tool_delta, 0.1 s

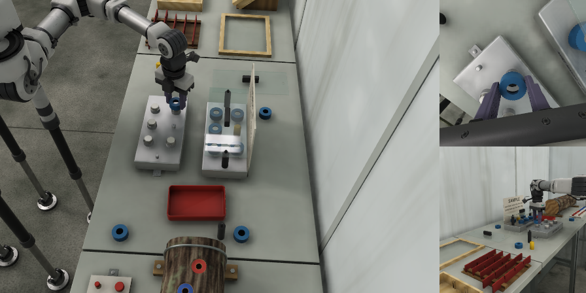R -105 884 877, -1 100 0, 87 0 -49, 41. Base. Camera 968, 3 78 62, 100 -4 0

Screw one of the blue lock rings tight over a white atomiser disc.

R501499510500500500494 B500500500
